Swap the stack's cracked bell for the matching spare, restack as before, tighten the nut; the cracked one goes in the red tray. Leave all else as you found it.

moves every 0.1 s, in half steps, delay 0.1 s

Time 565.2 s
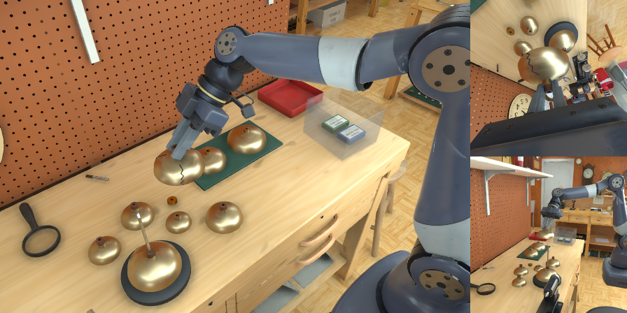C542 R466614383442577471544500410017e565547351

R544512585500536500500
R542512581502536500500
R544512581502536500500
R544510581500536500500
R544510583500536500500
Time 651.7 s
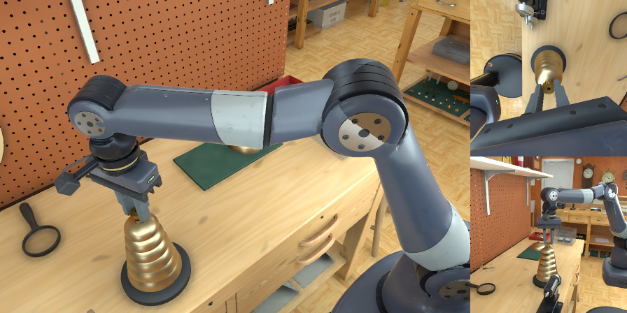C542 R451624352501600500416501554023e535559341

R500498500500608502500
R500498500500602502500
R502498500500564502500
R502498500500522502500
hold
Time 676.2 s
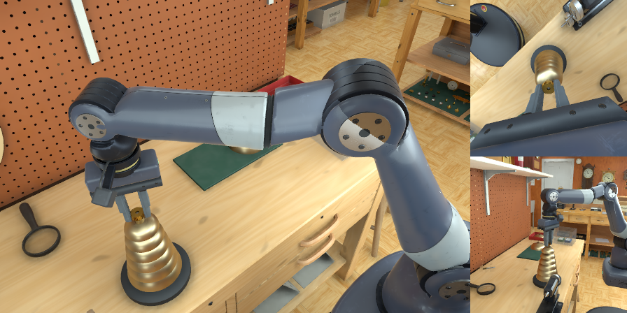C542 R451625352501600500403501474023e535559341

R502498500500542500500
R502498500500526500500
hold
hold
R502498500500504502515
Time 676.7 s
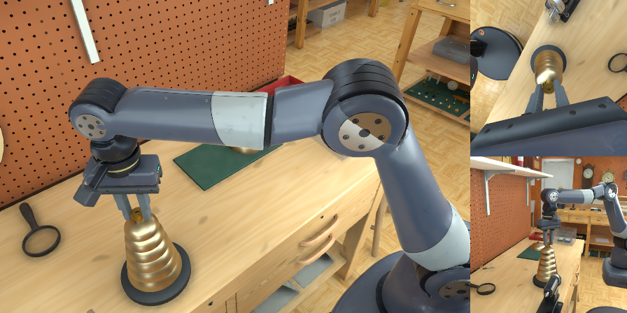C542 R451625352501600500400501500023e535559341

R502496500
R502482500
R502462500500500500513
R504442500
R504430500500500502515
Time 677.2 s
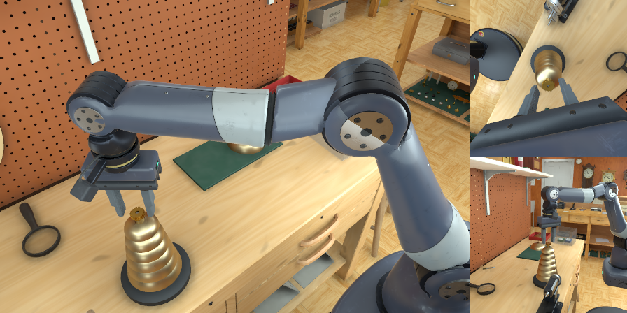C542 R451621352500600500400500501046e535559341

R504428500
R504430500500500500515
R502448500
R502464500
R502482500
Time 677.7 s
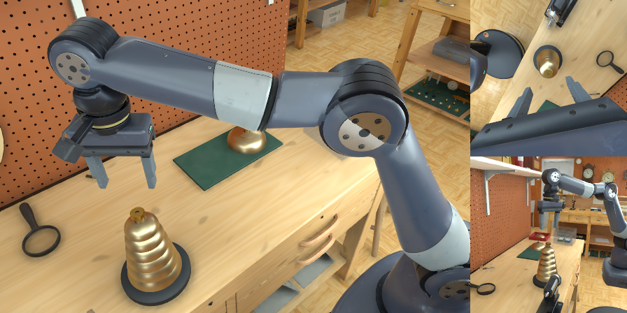C542 R451604352499600500400499501070e535559341

hold
hold
hold
hold
hold
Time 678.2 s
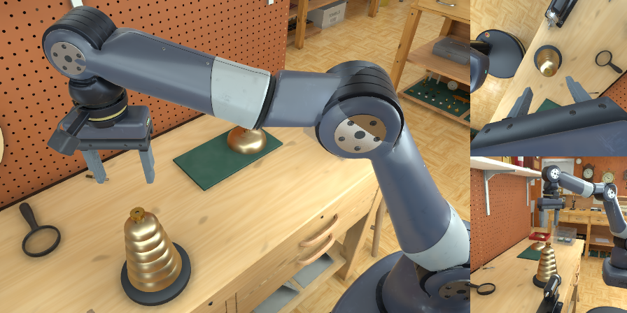C542 R451602352500600500400500501070e534560341

hold
hold
hold
hold
hold
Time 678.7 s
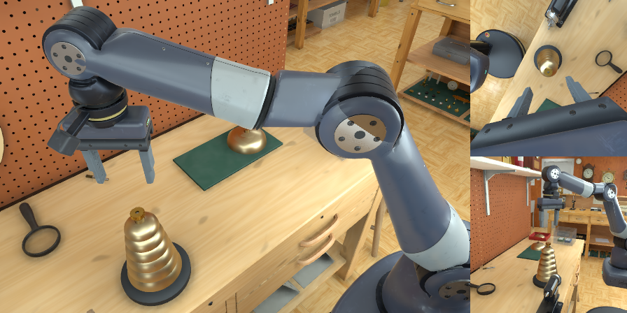C542 R451602352500600500400500501070e534560342

done
